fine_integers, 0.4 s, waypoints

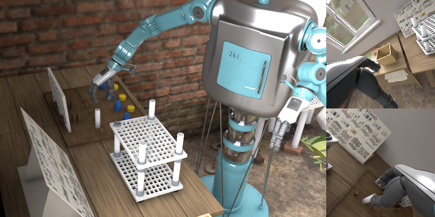R 420 -466 171, 0 1 -100, 87 -49 -1, 41, tips 15 19 125, 21 75 125, 4 74 125. L 387 272 310, 0 0 -100, -100 0 0, 96, tips 15 12 123, 21 -106 124, 4 -106 125. Base. Camera 1481 523 1037, -71 -46 -53, -58 81 7
42046,-46599,17113,-27013,-15853,-21,4061,1518,1880,12452,2096,7477,12538,444,7406,12549,38678,27179,30958,22207,-22212,11,9600,1514,1197,12310,2122,-10566,12424,411,-10619,12530,0,0,0

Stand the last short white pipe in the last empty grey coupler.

41702,-49717,12005,-27835,-14491,-72,4095,1537,1887,12454,2071,7508,12512,447,7410,12546,38680,27186,30961,22214,-22214,1,9600,1512,1197,12310,2122,-10566,12424,411,-10619,12530,-5,-9,-1
